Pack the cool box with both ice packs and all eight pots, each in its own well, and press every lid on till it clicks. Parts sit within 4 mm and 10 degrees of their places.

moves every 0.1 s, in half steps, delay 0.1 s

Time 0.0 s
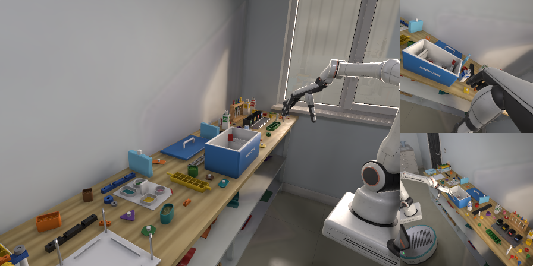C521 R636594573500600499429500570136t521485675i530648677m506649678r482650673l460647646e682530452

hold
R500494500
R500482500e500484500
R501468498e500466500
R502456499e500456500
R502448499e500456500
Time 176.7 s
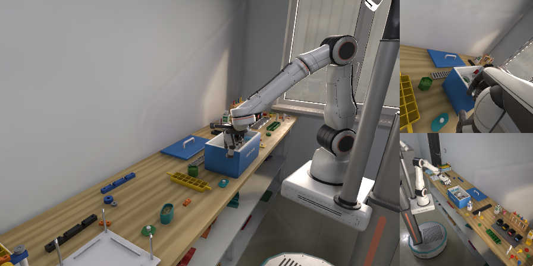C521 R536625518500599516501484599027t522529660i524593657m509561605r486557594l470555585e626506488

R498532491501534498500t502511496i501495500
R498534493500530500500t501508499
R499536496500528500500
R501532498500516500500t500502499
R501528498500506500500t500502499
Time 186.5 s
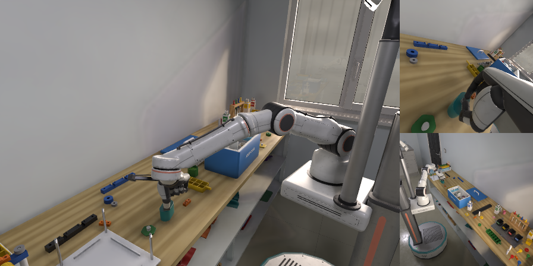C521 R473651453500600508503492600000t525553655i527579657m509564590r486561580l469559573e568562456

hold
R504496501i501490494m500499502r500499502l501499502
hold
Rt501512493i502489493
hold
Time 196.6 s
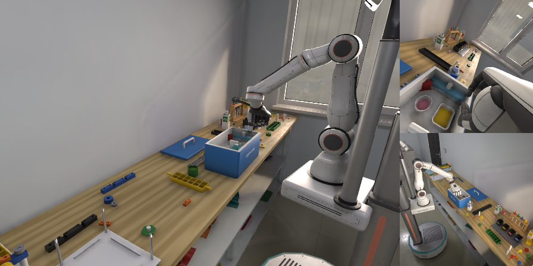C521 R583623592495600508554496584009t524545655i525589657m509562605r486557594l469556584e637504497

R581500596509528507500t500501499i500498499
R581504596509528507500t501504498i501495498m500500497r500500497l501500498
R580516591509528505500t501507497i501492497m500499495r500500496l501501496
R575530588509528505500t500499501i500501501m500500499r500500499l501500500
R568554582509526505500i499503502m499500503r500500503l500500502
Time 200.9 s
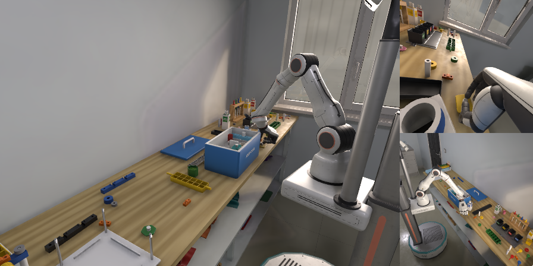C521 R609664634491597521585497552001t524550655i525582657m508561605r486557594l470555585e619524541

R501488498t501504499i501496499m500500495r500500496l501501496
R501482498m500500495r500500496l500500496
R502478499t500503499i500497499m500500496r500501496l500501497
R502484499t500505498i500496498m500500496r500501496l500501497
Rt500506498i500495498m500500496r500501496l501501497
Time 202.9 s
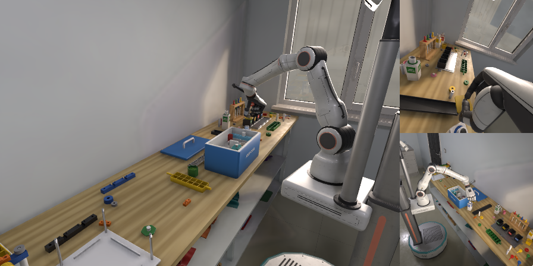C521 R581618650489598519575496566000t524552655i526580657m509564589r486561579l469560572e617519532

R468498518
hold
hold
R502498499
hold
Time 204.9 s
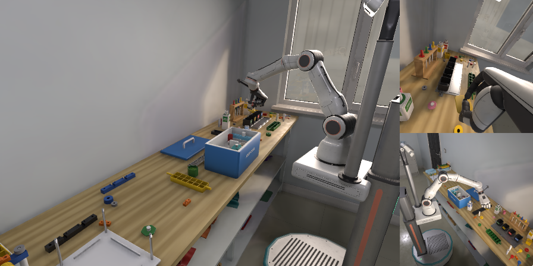C521 R602618699487597519574496568000t524552655i526580657m509564589r486561579l469560572e643521580

B516431501
B516429501
B516428501
B516428501
B516429502
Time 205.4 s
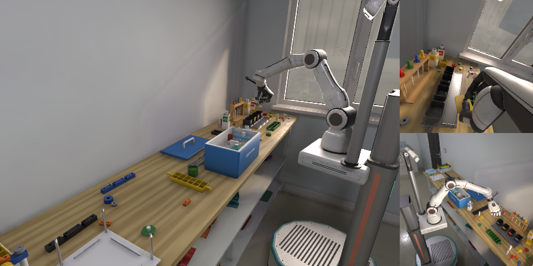C521 R624618736487597519573496568000t524552655i526580657m509564589r486561579l469560572e668521620

B516430502
B516432501
B515434501
B514436501
B514438501
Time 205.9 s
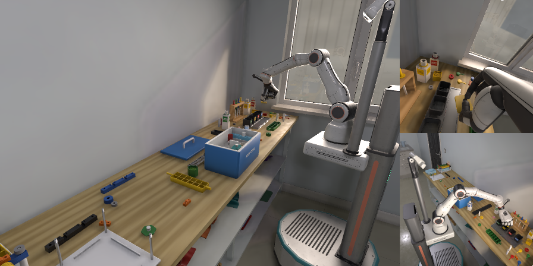C521 R642618768487597519573497568000t524552655i526580657m509564589r486561579l469560572e687521652

B513443501
B512447501
B511451501
B510456501
B509461501
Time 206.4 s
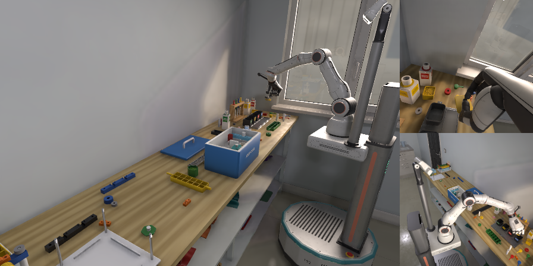C521 R656618791487597519573497569000t524552655i526580657m509564589r486561579l469560572e700521673

B508466500
B506472500
B505478500
B503484501
B502490501
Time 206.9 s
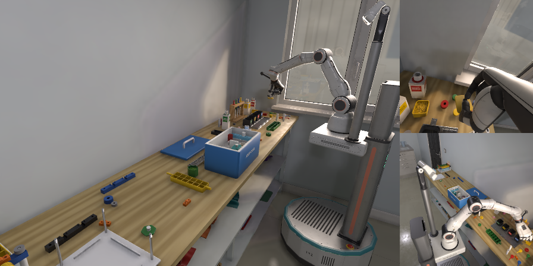C521 R666618807487597519573497569000t524552655i526580657m509564589r486561579l469560572e709521689

hold
hold
hold
R481498509
R456498525
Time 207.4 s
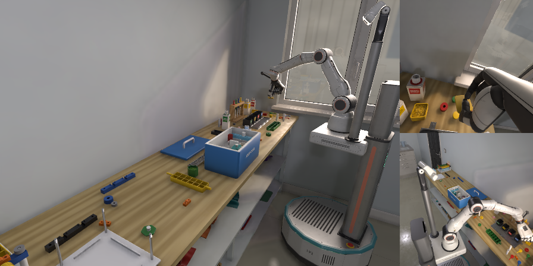C521 R666618808487597519573497569000t524552655i526580657m509564589r486561579l469560572e709522691

R429504538500496500500
R417516545500492500500
R428548540500490500500
R448580529502488501500
R468596516502490501500
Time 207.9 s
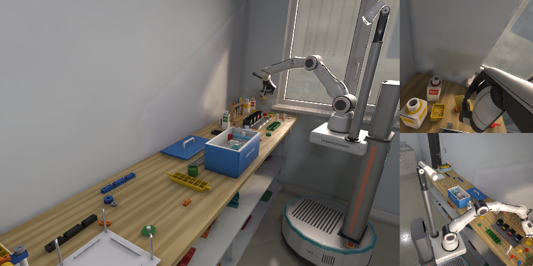C521 R648626819487598517569497573000t524552655i526580657m509564589r486561579l469560572e697538702

R483594508501492502500
R495574503503494503500
R502552501t502507497i501494498
R502526499
hold
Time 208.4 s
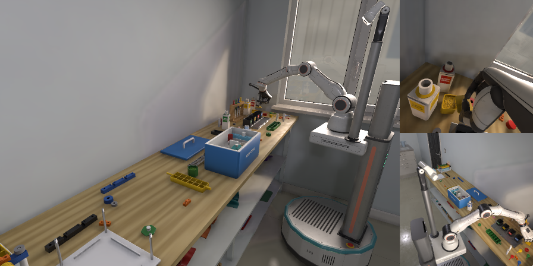C521 R644646821485597517564496576000t525552655i526580657m509564589r486561579l469560572e694545706

hold
hold
hold
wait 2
R503494490499504504500
R504492485500512508500
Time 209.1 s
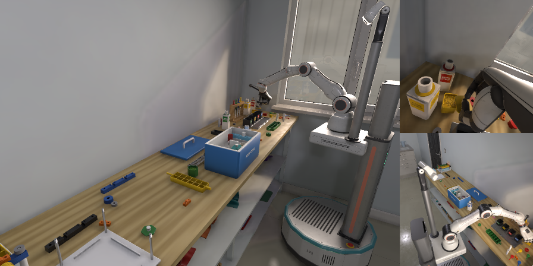C521 R644646821485597517565496576000t525552655i526581658m509564589r486561579l469560572e694544705

R504494485500522515500
R506500487499526518500
R503504488500522516500
R503504488501514511500
R503502490501506504500
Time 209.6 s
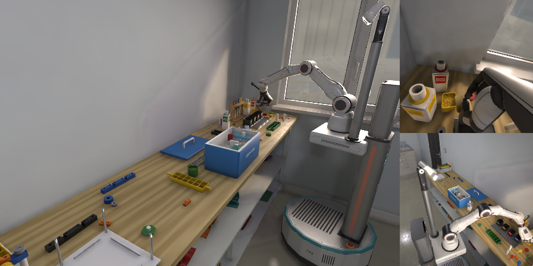C521 R644646818476595521578506563000t525552655i526581658m509564589r486561579l469560572e695542704

hold
R501496498498500499500
hold
hold
hold
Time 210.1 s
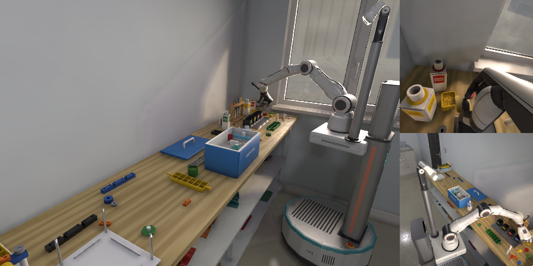C521 R644646817475594521579507561000t525552655i526581658m509564589r486561579l469560572e695542704

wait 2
R485506525503498488500t501509496i502491495r500500501l501499501
R468514547506496479500t501512494i502488493
R461522549505494476500r499501500
R468520541506496479500t502513494i503487493
R481518524506498487500l500501499
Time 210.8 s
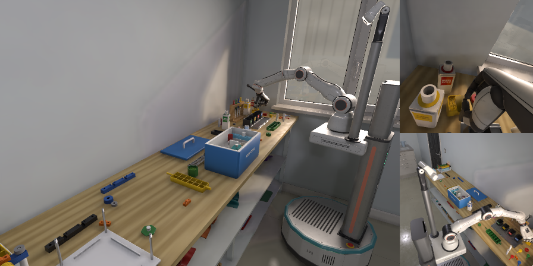C521 R639650826488597523577494564000t525553655i526581658m509564589r486561580l469559573e686562711

R493518510504498495500
R501512504
R500512500
hold
hold
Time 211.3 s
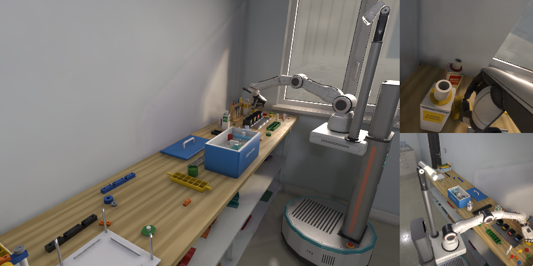C521 R637654828492597524576490565000t525553655i527580658m509564589r485561580l468560572e685567712

hold
R502514499t502516492i502484491
R502526499t502517491
R503534497498500506500
R505538497497500512500i503483491
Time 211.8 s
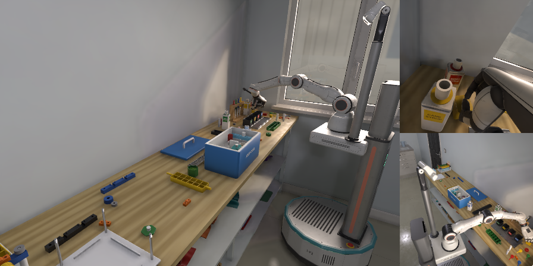C521 R637654829490596526576491565000t524553654i526581656m509564589r485561580l468560572e685566712

R505538497494500513500
R505538497494500513500
hold
R503536497495500503500
hold
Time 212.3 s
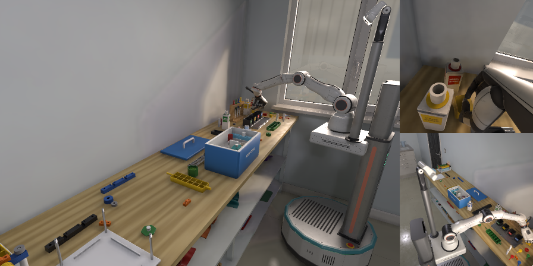C521 R637655829480595525576499565000t524552654i526580655m509564589r485561580l468560572e688562712

hold
R503518497
R503502497496500501500
R503490497
R503480497
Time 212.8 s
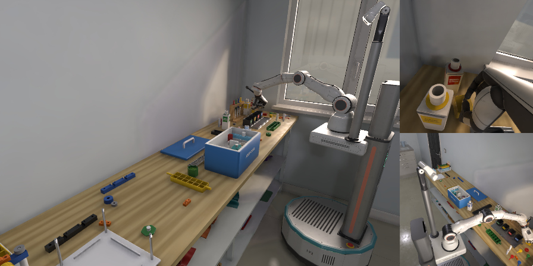C521 R637654829480595522576501565000t524552655i526579657m509564589r485561580l468560572e688561712

R501480496
hold
R502496499
hold
hold
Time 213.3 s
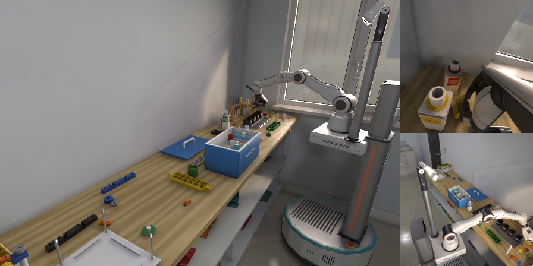C521 R637652828480595522576501565000t524552655i526580657m509564589r485561580l468560572e689559711

hold
hold
R502496499
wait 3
R502470499t502515492i503486492
R502440499500496500500t502513493i503487493
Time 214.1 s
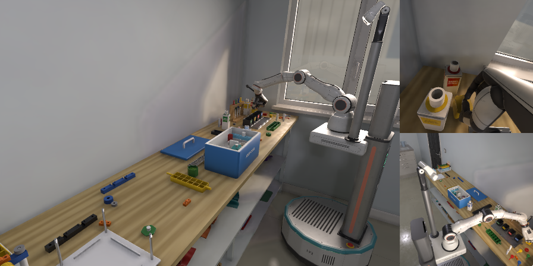C521 R637650828480595522576501565000t524552655i526580657m509564589r485561580l468560572e689558711

R502404499500488500500t502512494i503488494
R503386497499480498500i502489494
R502370499501474498500t501511495
R502374492500472500500i500490494
R495390465498470499500t501510495
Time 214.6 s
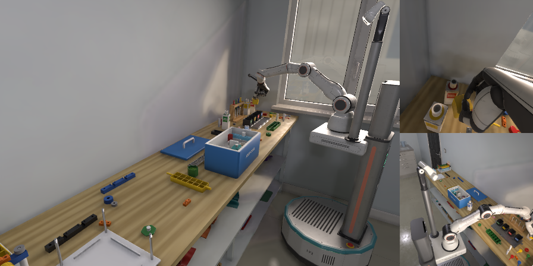C521 R637624828477595519565500576000t524552655i527579657m509564589r485561580l468560572e694545707

R485408434498468499500i501491495
R475448404500466500500
R472482386501466498500
R470500379501466498500
R468500377500464500500
